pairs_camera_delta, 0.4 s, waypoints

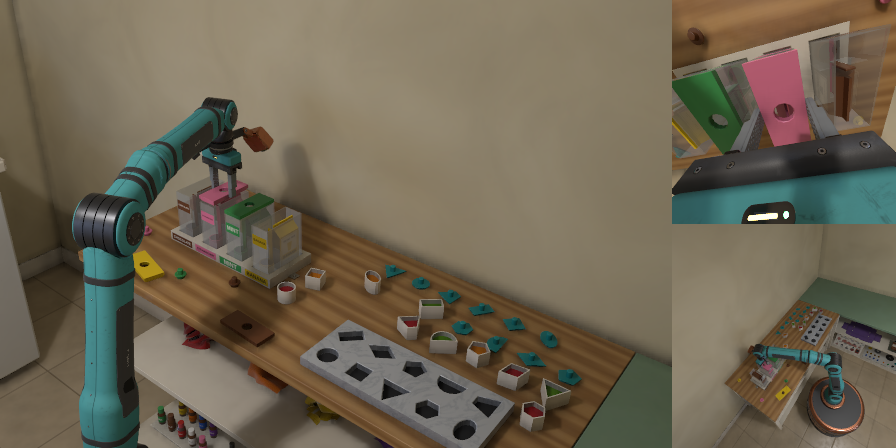R -316 -98 2004, -2 87 50, -78 -33 53, 57. Base. Camera 1103, 2 -87 -50

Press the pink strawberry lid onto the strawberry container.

position x=+0 y=+19 z=+10 rotation rx=+0.1 ry=+0.4 rz=+0.2 grip=-10 | base forward=+0 left=+1 turn_left=+0.0
